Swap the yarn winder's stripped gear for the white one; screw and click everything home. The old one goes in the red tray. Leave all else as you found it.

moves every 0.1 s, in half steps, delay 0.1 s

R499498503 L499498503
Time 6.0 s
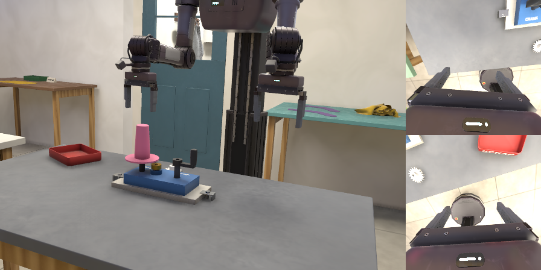C513 R446551573500600500418500557110e478505658 L552544495500600500417500556110e572502582

B502500501
B508501502
B515503504
B523505507
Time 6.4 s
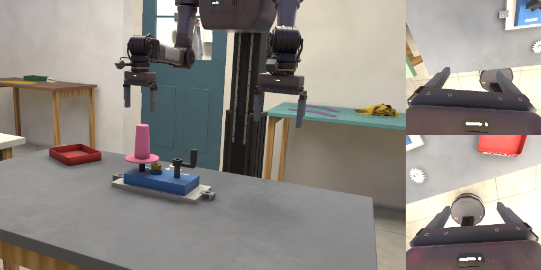C513 R446551572500600500417500556110e478505656 L552544494500600500417500556110e571502581

R499502496 B530506509
B535507510
B540509511
B544509513
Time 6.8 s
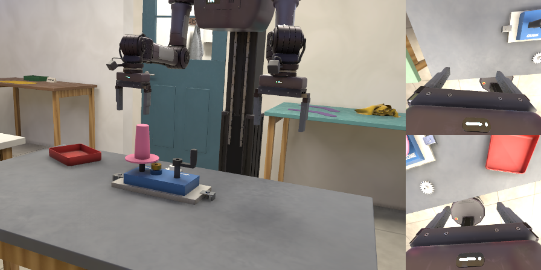C513 R442551555500600500416500554110e472504643 L551544480500600500416500554110e568502570

B547510514
L501498504 B548510514
B548510514
B548510514
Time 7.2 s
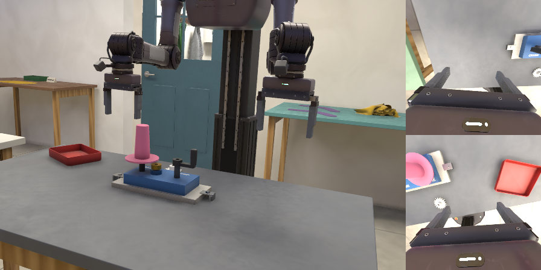C513 R439551531500600501414500550110e465505621 L550544461500600500413500550110e564502552

B546510514
R501498504 B543509513
B539507511
B534506510
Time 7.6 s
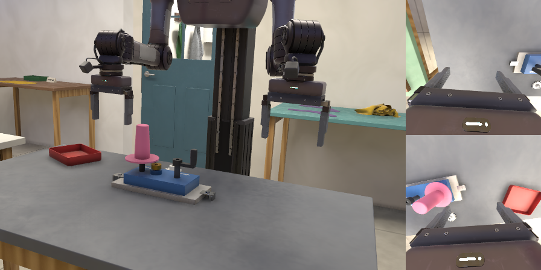C513 R436551508500600501411500547110e459505598 L550545442500600500411500546110e560502534

B527506508
B521505506
B514503504
B507501502
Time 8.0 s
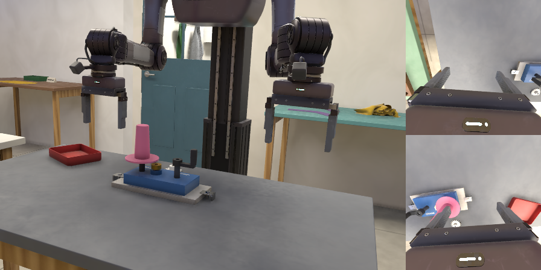C513 R435551495500600501410500545110e455505584 L551544432500600500410500544110e558502523

hold
hold
hold
hold
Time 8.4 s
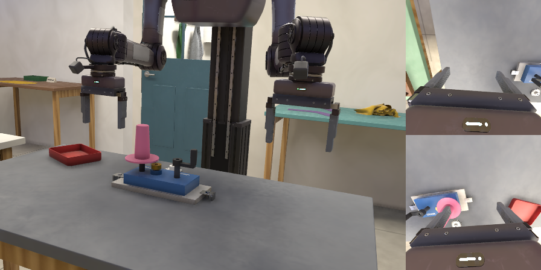C513 R435551495500600500410500544110e455505583 L551544432500600500410500544110e558502521

hold
R502504499500516500460
R506506500500532500460
R511510500500538500460
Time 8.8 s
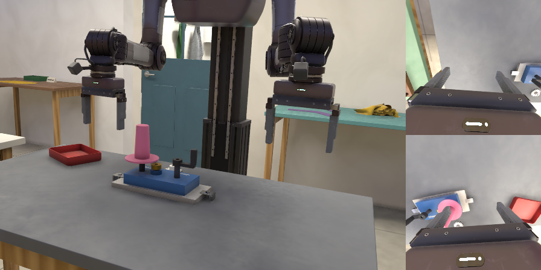C513 R436552494500600501416500555110e454505582 L551544431500600500410500544110e558502521

R513512500498538501500
R516516498498538501460 L499498504
R518520498499538498500
R522522496499536498500
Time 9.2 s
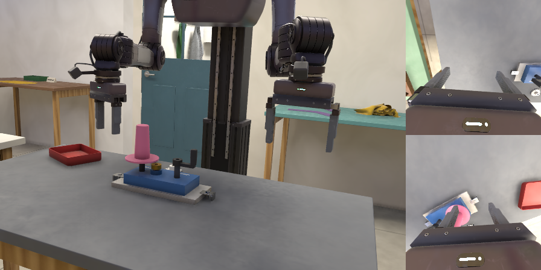C513 R439555493500600500433500575070e454505582 L551544431500600500410500544110e558502521

R528524494500536500500
R530524496500538500500
R531524497500538500500
R534522499500536500500
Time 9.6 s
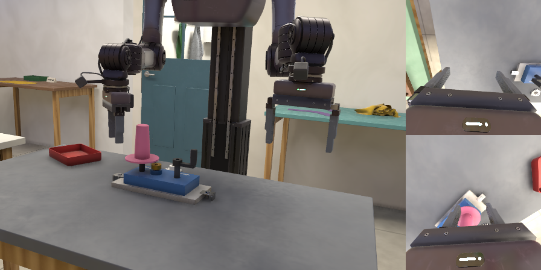C513 R445561491500600500458500591060e454504581 L551544431500600500410500544110e558502521

R534518501498536501500
R537516504498532501500
R541514507500524500500
R539510507500514500500
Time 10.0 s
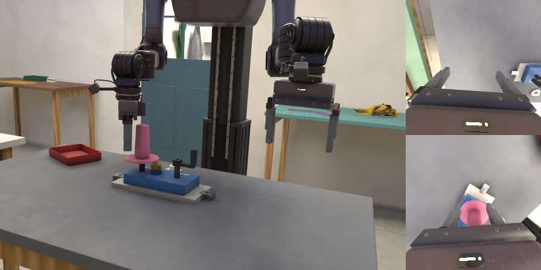C513 R453565491500600500482500598060e456504581 L551544431500600500410500544110e558502521

R536508506
R530506506
R521504505
R510500505
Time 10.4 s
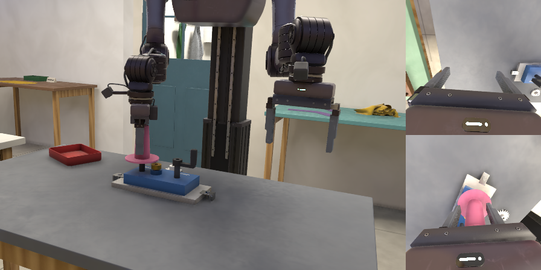C513 R461567492500600500486500599060e458504581 L551544431500600500410500544110e558502521

hold
hold
R499500503
R499500503499500498460 L499498503500500500460
R499498503499500498460 L499498503500500500460
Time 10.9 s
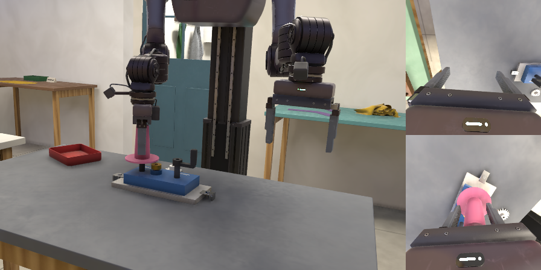C513 R462567492500600500486500599060e458504582 L551544431500600500410500544110e558502521

R501498502500500500460 L499498504500500500460
L499498504500500500460
R499498503500500500460 L499498503500500500460
R499498503500500500460 L499498503500500500462
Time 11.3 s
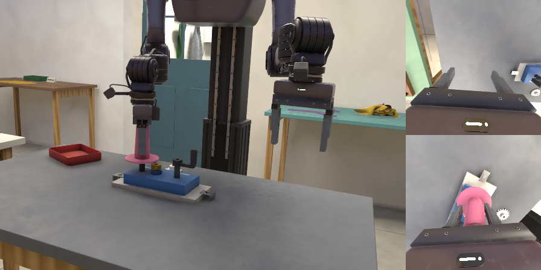C513 R462567492500600500486500599045e459504582 L551544431500600500410500544080e558502521

R499498503500500500490
R499498503500500500490
R499498503500500500490
hold
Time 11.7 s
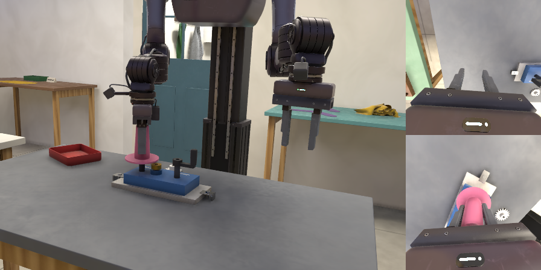C513 R462567492500600500486500599040e459504581 L551544431500600501410500544042e558502521

L498498505
R499490504 L488508513500504500500
R499482504 L476520521500508500500
R499472504 L463532532498510501500
R498460505500500500500 L452540543498514501500
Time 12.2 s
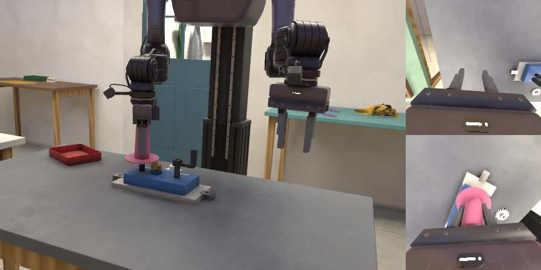C513 R462567493500600500486500599040e459505582 L548547433500600501412499547042e557503523

R492466507 L450544545500514500500
R484474503 L455540539500514500500
R462486501 L465532527500510500500
R437502503 L478520516500500500500
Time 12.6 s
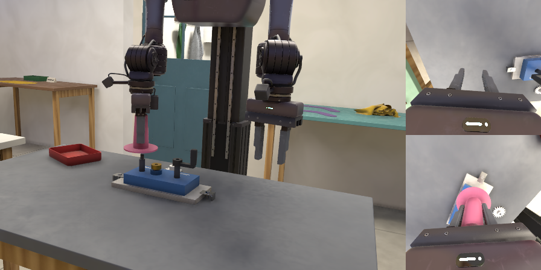C513 R459559493500600500486500599040e455505582 L537557443500600500418500557042e555504531

R419518505 L489508510500460500500
R412528508 L496500506500418500500
R408534509 L499498503500402500500
R409538507 L498496505500406500500
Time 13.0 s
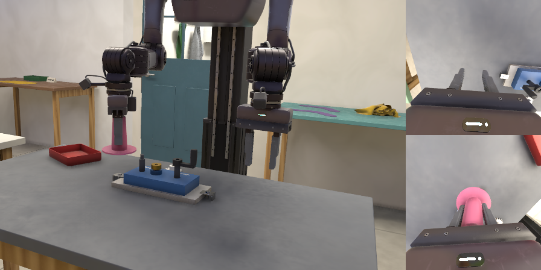C513 R443563493501600500486500599040e455505582 L535559444500600500404500529042e555504532

R411542506 L488490513499432498500
R413544507 L474484522499462498500
R420548507 L458476536500476500500
R428550506 L442470551500478500500
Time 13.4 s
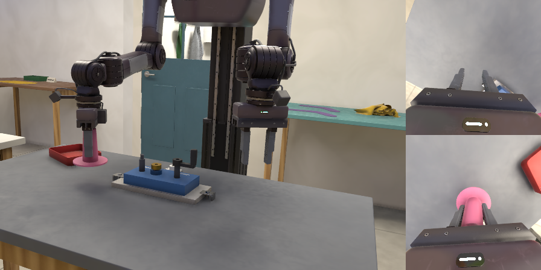C513 R423573494501600500486500599040e454504578 L531558446500600500403500476042e556504531

R449546505 L432470558500478500500
R470540504 L428472560500478500500
R488530502 L428476560501476502500
R498518501 L426482560501476502500
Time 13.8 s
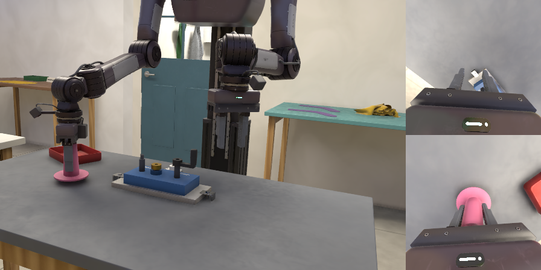C513 R411584495501600500486500599040e451502572 L517552458500600500408500460042e561504532

R503508501 L425492563500478500500
L426502560500478500500
L428518560501476502500
L432534554501476502500
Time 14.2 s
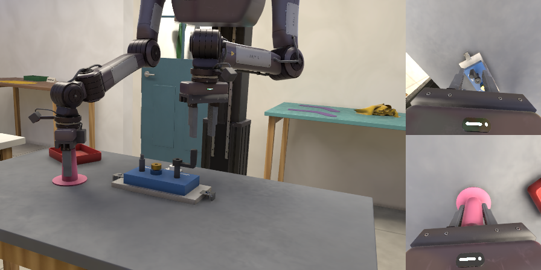C513 R411586495500600500486500599040e450502571 L500550471500600500417500444042e561504530

L446556545500478500500
L463570532500478500500
L480568520500476500500
L491558510500478500500
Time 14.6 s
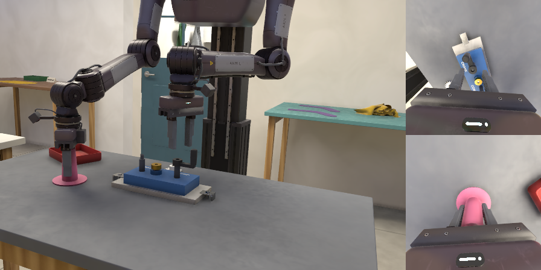C513 R411586495500600499486501599040e450502571 L488562481500600500429500430042e551505536

L499540504501486502500
L501524502
L503512501
L503502501
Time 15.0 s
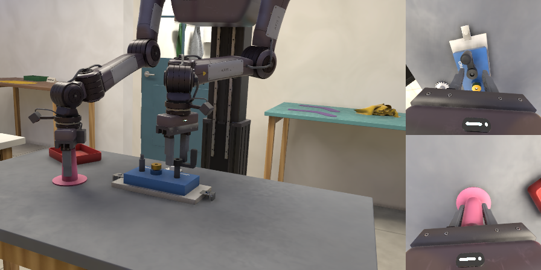C513 R411586495500600499486501599040e450502571 L486572482500600501437500422042e543504543

hold
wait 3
L503498501
L503498503
hold
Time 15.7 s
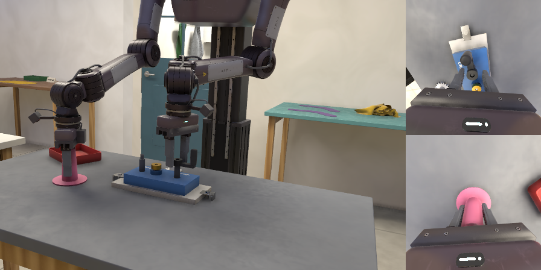C513 R411586495500600499486501599040e450502571 L486572482500600500437500422042e543504543

hold
hold
R501500504500500500520 L500498500500500500460
L500498500500500500460
R501500502503500501500 L503498501500500500460
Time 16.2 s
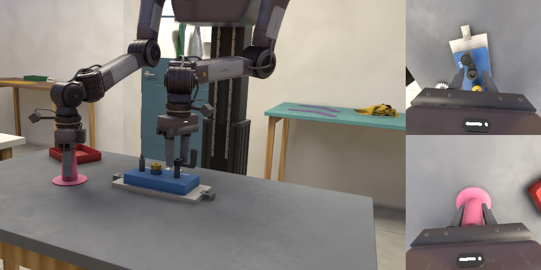C513 R411586495501600499486501599040e450502572 L486572482500600500437500422042e543504543

L503498503500500500461
L500498500498500501500
hold
hold
Le509502497
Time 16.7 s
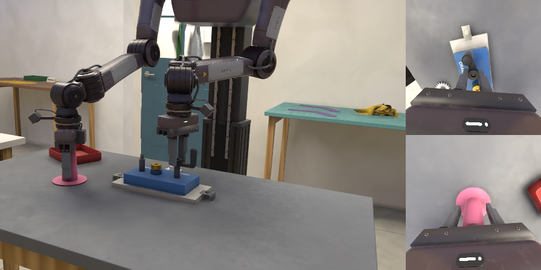C513 R411586495500600500486500599060e450502571 L487572482500600501437500422024e543504543

Le520504495
Le520502497
Le518502498
hold
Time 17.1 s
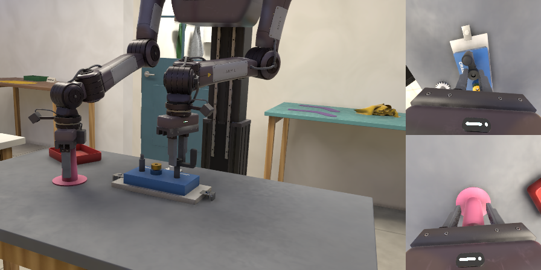C513 R411586495500600500486500599060e450502571 L486572482500600501437501422024e547505543

Le516502498
L500490500
L503482501
Re491500503 L501482502
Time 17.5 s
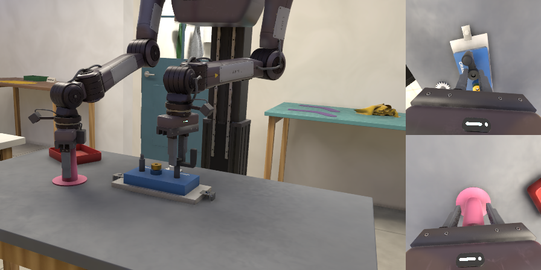C513 R411586495500600500486500599060e450502571 L487572482500600501437500422024e551505543

Re482500509
Re477498508
Re478496504
Re477496500
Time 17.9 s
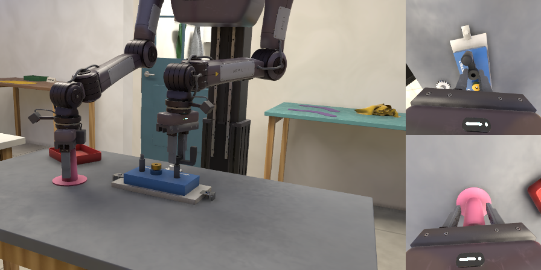C513 R411586495500600500486500599060e447502573 L486569482499600500437500422023e552505543

R511498500 L502496499
R525494504 L502482499
R549486506499502498500 L510474503
R568480507500504500500 L520472503
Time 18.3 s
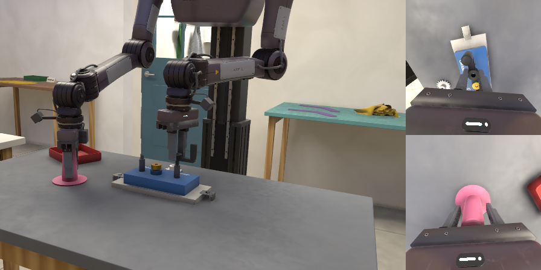C513 R413586495500600500486500599060e446502575 L486568482500600500437500422023e552505542

R584474504498508501500 L541484507
R594472496500512500500 L567502508
R596472489500516500500 L586522508
R595472485500516500500 L594534507
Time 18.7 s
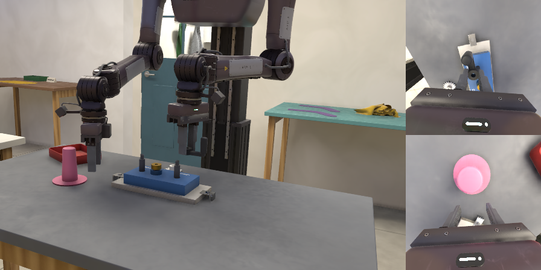C513 R433580495500600500494500600060e454505582 L497565483499600500437500422023e561505549

R596474485500516500500 L596542508
R596474483500516500500 L595548511
R595478485500514500500 L591552510
R594482484500514500500 L586558510e494490543
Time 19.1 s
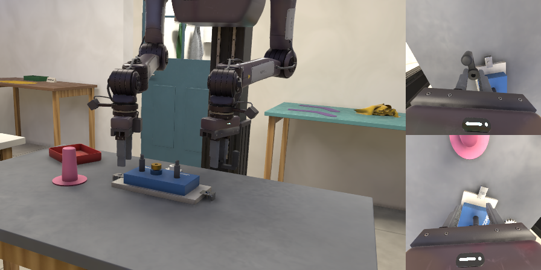C513 R452575492500600500505500600060e457504581 L516574485499600500437500422023e563504559

R582494486500516500500 L570558507
R560508489500516500500e513494478 L549552506
R536518494499512498500e509496484 L525540504
R514520497499506498500 L507528502
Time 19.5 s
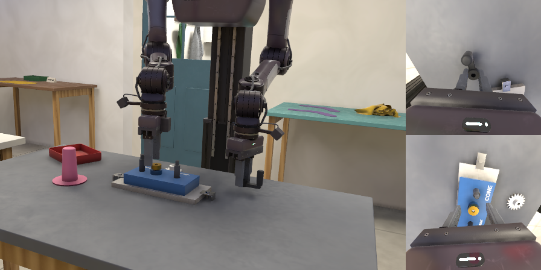C513 R470574489499600500517500599060e461503577 L532587486499600500437500422023e560502566

R501516504 L499516503
hold
hold
R501498502
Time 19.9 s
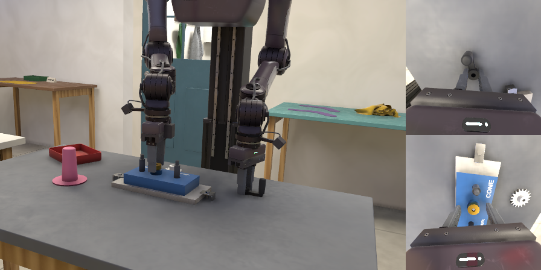C513 R472577489500600500520500598060e462503576 L533591486500600500437500422023e559502566

hold
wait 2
R499498503 L498500501
hold
hold
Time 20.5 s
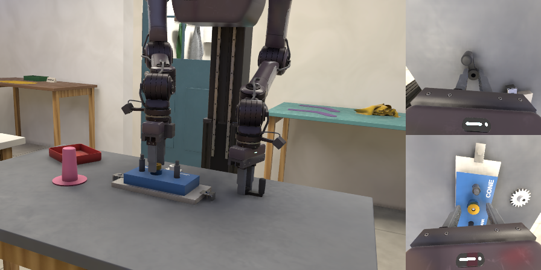C513 R472577488500600500520500598060e462503576 L533591486500600500437500422023e559502566

hold
R499498503500500500460 L499500503500500500519
R499498503500500500460
R499498503500500500460
hold
R499500503500500500460
R501500502500500500462 L501498502
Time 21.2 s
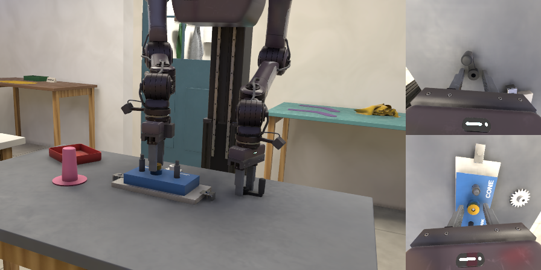C513 R472577489500600500520500598038e462503576 L532591486500600500437500422042e559502566

hold
hold
R501498504500476500500 L501490502
R501498504500432500500 L501474502
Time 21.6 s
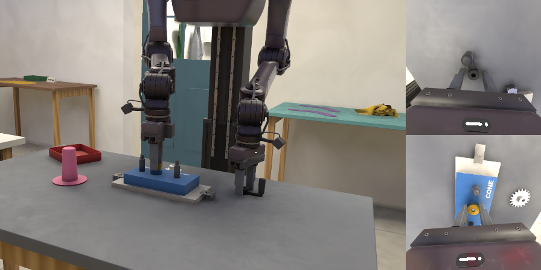C513 R472577489500600500512500599026e461503576 L533590486500600500437500422042e559502566

R499498504500402500500 L501456502
R499498504500394500500 L499442503
R499498504500394500500 L501440502
R500498506500394500500 L499450503
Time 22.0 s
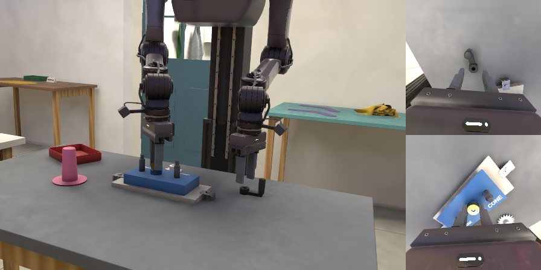C513 R472577489500600500447500585026e458503576 L532581486500600500437500422042e562501568

R498498507500394500500 L501470504
R498498507500394500500 L501488502
R498498505500392500500 L499496503
R498498505500392500500e468488471
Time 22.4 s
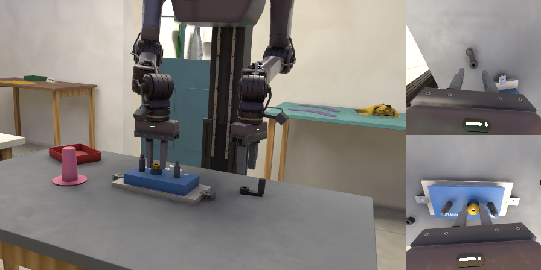C513 R472577489500600500402500519026e453503574 L533575486500600500437500422042e564501569

R497498503500394500500
R497498503500394500500
R497498503500394500500
R497498503500394500500
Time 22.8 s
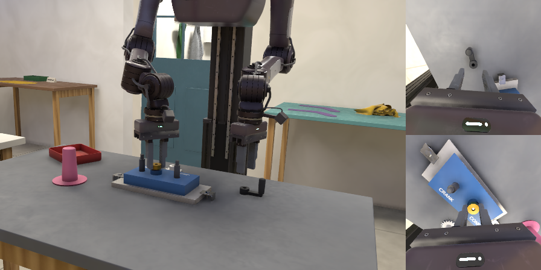C513 R472577489500600500420500440025e447500567 L533575486500600500437500422042e564501569

R497498503500394500500
R497498503500394500500
R497498503500394500500
R497498503500394500500
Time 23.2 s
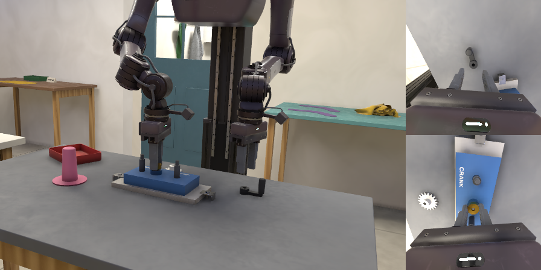C513 R472577488500600500489500401025e440495559 L533575486500600500437500422042e564501569

R497498503500394500500
R497498503500394500500
R497498503500394500500
R498498505500394500500
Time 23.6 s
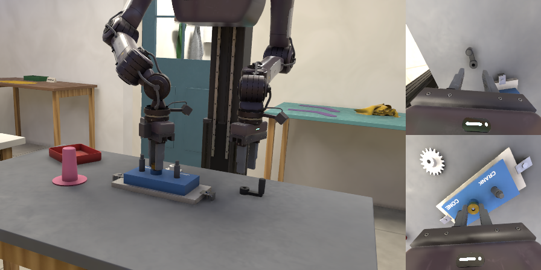C513 R472577488500600500573500431025e433487551 L533575486500600500437500422042e564501569

R498498505500394500500
R498498505500394500500
R498498505500392500500
R498498505500392500500
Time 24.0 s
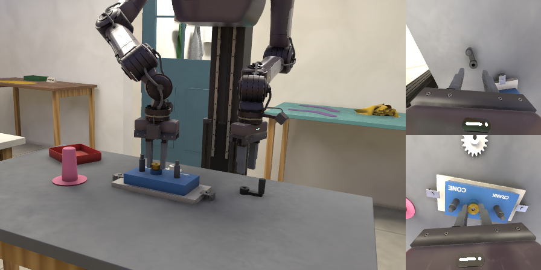C513 R472577488500600500600500497025e431483546 L533575486500600500437500422042e564501569

R498498505500394500500
R498498505500394500500
R498498505499394498500
R498498505500394500500
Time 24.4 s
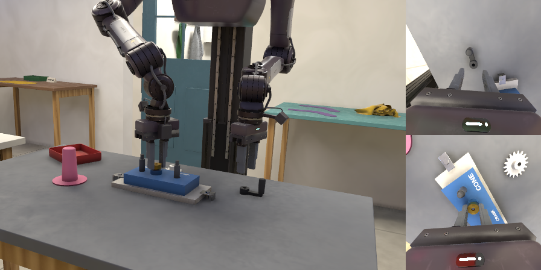C513 R472577488500600500570500571025e429477541 L533575486500600500437500422042e564501569

R498498505500392500500
R496498506500392500500e501474478
R496498506500418500500
R496498506500462500500
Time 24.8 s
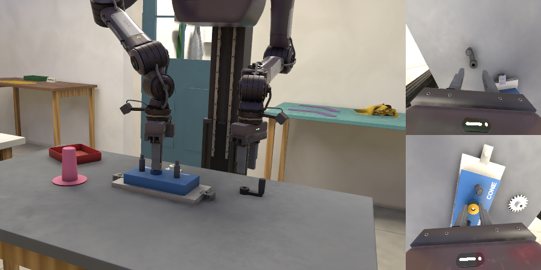C513 R472577488500600500498500600025e428470536 L533575486500600500437500422042e564501569

hold
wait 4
L499498504
hold
hold
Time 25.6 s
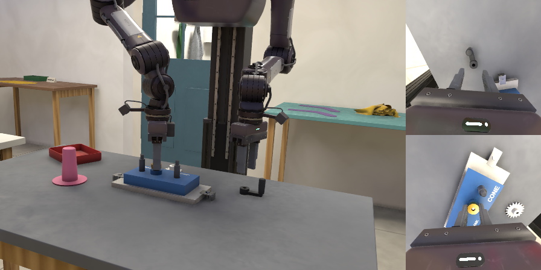C513 R472577488501600499488501599025e428469536 L533575486500600500437500422042e564501569

hold
R499498503500500500500
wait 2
L499498503
R499498503500500500500
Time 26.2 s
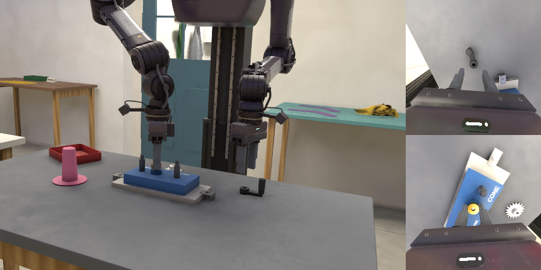C513 R472577488501600499488501599025e428469535 L533575486500600500437500422042e564501569

hold
hold
hold
R499498503500502500511
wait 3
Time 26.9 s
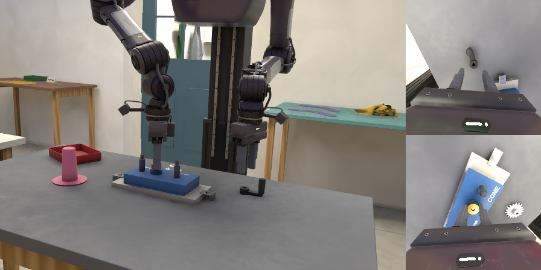C513 R472577488501600499487501599025e428469535 L533575486500600500437500422042e564501569

hold
hold
R501498502500512500500
R499498503500552500500
